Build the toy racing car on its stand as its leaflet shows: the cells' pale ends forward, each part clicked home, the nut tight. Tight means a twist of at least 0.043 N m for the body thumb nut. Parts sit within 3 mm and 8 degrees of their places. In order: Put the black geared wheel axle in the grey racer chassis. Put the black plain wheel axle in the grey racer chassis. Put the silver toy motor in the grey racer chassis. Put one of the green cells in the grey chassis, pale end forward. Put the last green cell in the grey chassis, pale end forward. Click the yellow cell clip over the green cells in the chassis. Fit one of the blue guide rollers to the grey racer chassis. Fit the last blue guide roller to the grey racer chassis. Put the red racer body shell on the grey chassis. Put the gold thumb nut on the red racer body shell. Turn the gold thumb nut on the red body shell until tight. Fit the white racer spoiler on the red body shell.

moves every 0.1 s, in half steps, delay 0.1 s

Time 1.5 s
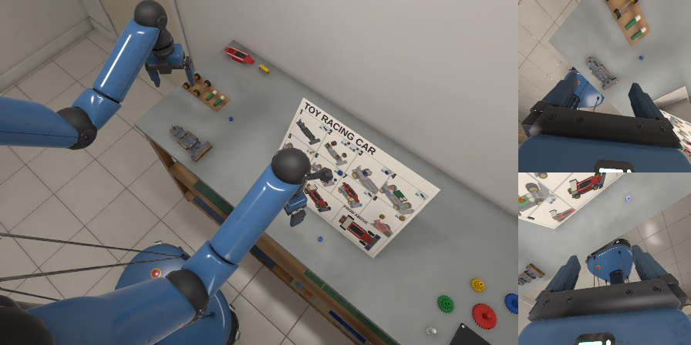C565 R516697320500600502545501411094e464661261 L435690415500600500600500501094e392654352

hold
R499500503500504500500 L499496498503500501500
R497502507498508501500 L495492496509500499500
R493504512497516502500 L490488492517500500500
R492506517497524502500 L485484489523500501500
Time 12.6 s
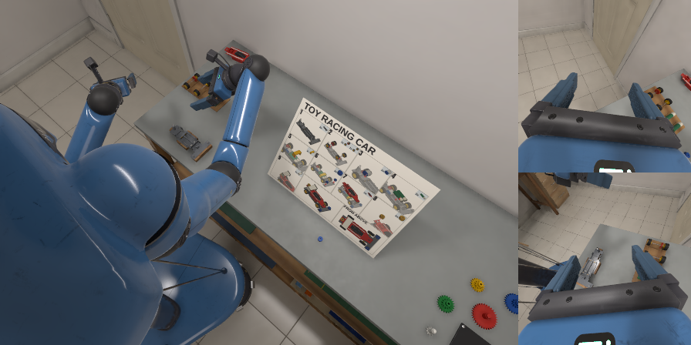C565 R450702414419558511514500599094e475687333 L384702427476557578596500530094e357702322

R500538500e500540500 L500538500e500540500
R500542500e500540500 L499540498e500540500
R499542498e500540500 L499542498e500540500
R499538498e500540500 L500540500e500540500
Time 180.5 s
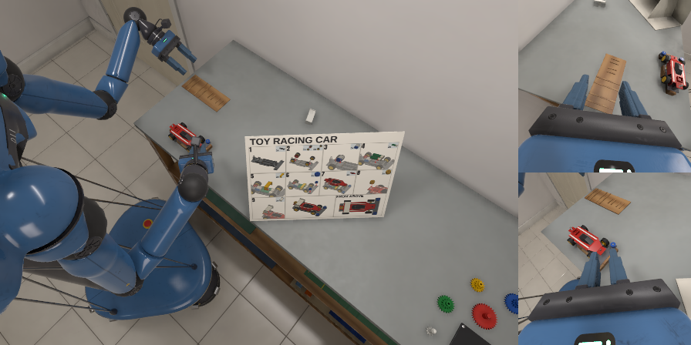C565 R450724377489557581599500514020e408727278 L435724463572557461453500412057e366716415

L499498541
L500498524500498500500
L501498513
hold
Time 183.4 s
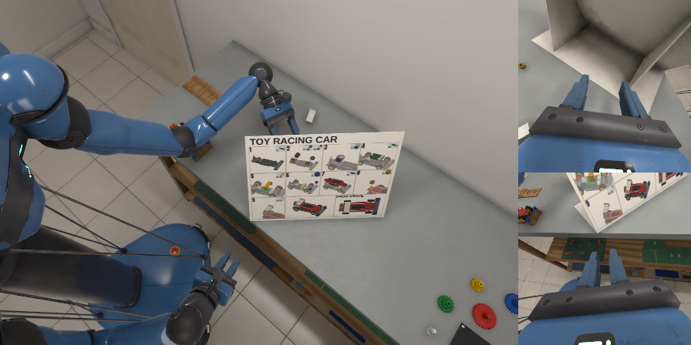C565 R482724292536557574590500456020e391727234 L523724381539557428412500452057e438711377

hold
hold
hold
hold
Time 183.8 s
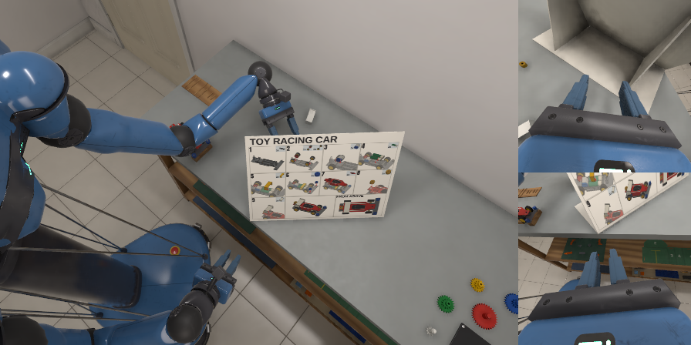C565 R482724293536557573590500456020e391727235 L523724382539557428412500452057e438711377

hold
hold
hold
hold
hold
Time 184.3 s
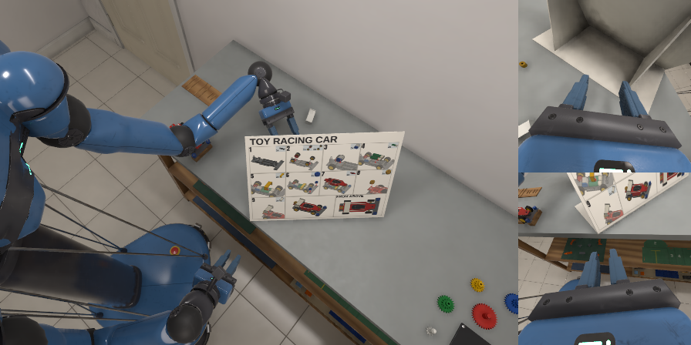C565 R481724293536557573590500456020e391727235 L523724382540557428412500452057e438711377

hold
L510500501498494499474
L521502499498488499500
L535506499499482498500
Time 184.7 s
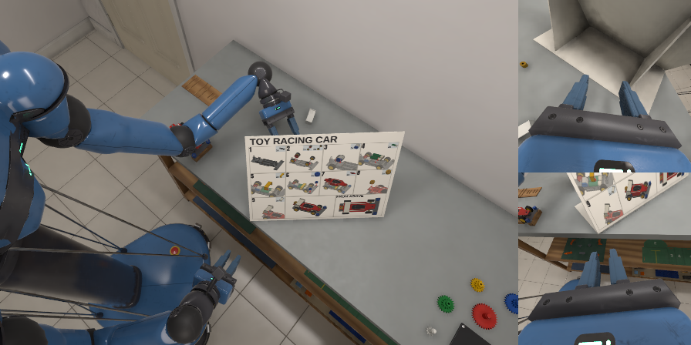C565 R481724293536557573590500456020e391727235 L523724382540557428413500451057e438711377

L551508503497476497500
L566510507496470499500
L578508510498466499500
L586510510500464500500
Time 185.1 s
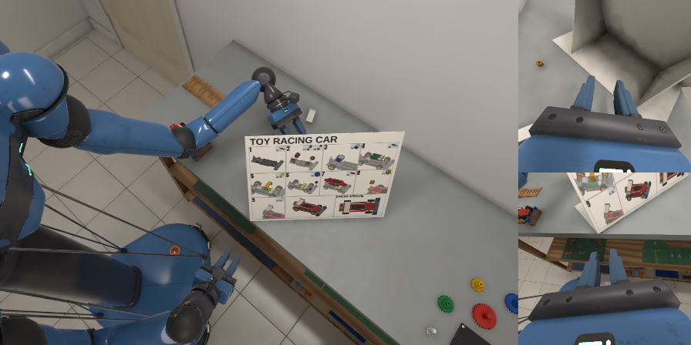C565 R481724293536557573590500456020e391727235 L534726382553555435423499436031e439711375

L592510511502464501500
L592510520502464501500
L592512528502462501500
L590518534502462501500
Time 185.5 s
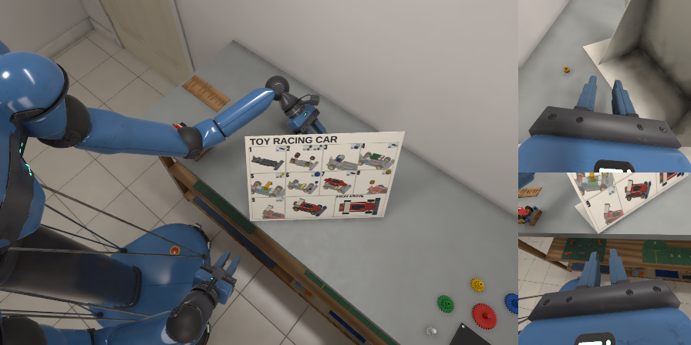C565 R481724293536557573590500456020e391727235 L551728384566555449439498420031e446708374

L586522537502464499500
L570524535502468499500
L553524526502474501500
L535518517502482501500
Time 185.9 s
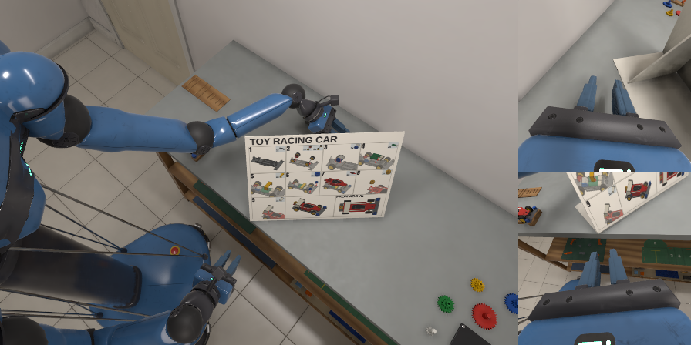C565 R482724293536557573590500456020e391727235 L572733392577556470464499407031e455701374

L518510509502490499500
L509504504
L503502503500498500500
L501500502500498500500
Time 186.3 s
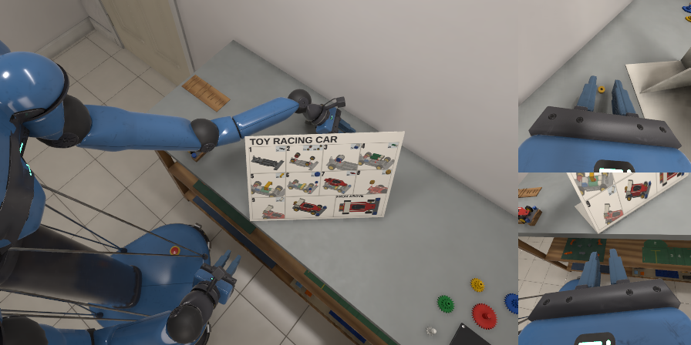C565 R481724293536557573590500456020e391727235 L577736394580556477473500404031e458698374

hold
L500498500
hold
hold
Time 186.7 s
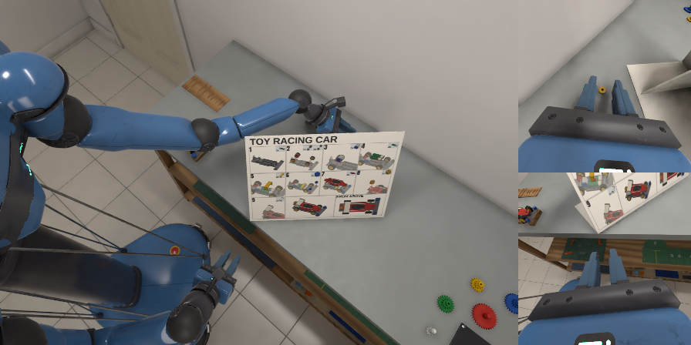C565 R481724293536557573590500456020e391727235 L577736395580556478473500404031e458698374

hold
L505508497
L511516497
L514518495
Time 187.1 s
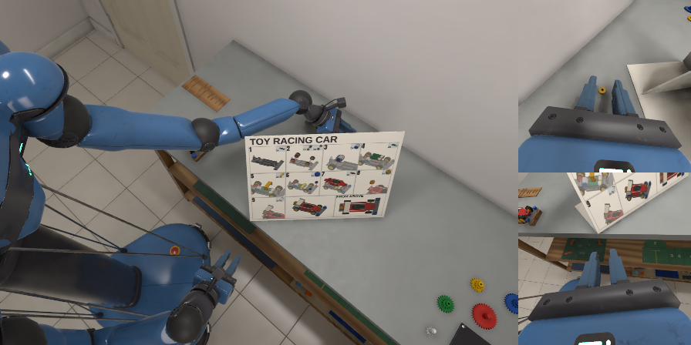C565 R481724293536557573590500456020e391727235 L578738394580556478473500404031e458697374

L513516497
L507516498
L502512499
L498510499
